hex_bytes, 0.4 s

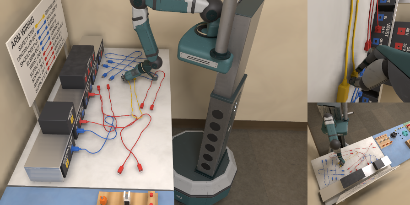R -153 1001 1351, -43 67 61, -82 0 -57, 4, tips 15 32 125, 16 58 126, 7 44 68. Base. Camera 1814, 1 66 75, 100 -1 0

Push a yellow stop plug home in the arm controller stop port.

6C07FE6DB800800800FFF82891F77D8416EF7648008007DC800800800
